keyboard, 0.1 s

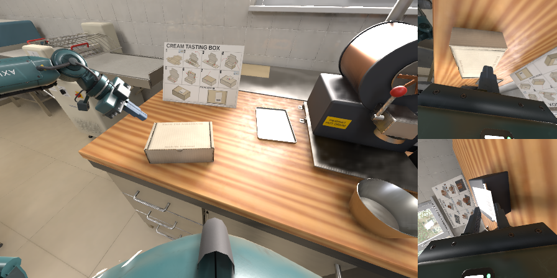R 899 346 184, 51 50 70, -29 86 -41, 30. L -221 290 429, 53 82 21, -3 -24 97, 0. Base. Head 2 42. Camera 440, 0 68 74, 100 0 0

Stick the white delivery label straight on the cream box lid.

R> x30
